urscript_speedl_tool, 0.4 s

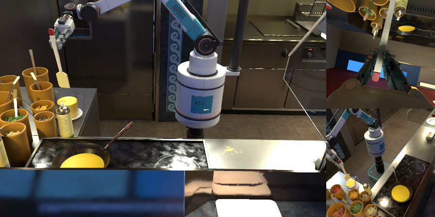R -513 486 1463, -13 39 -91, 99 0 -14, 22. Camera 862, 1 50 87, 100 -3 0

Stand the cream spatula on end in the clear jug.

speedl(in_tool([0.035, 0.000, 0.018, 0.00, 0.00, 0.00]), a=5)
rq_move(255)
